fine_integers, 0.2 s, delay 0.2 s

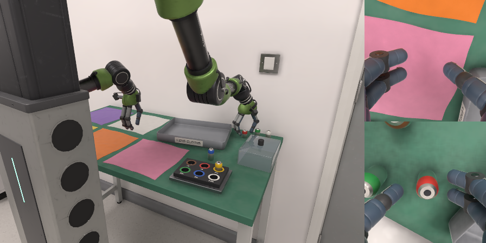R 693 -204 37, 0 0 -100, -77 64 0, 48, tips 0 -33 146, 12 32 147, -12 32 147. L 321 160 111, 0 0 -100, 98 17 0, 39, tips 0 29 145, 12 -27 146, -12 -28 146. Base. Camera -339 -539 469, 78 53 -35, 56 -83 0
69308,-20394,3651,13283,-28469,8,4794,0,-3310,14568,1152,3194,14693,-1152,3194,14693,32051,15960,11094,20193,24054,-78,3913,0,2862,14513,1152,-2750,14639,-1152,-2772,14647,0,0,0

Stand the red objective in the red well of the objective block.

69311,-20344,3422,13294,-28489,17,3833,0,-2810,14568,1152,2644,14693,-1151,2644,14693,32054,15959,11087,20195,24056,-78,3975,0,2913,14505,1151,-2761,14633,-1152,-2814,14638,1,3,0
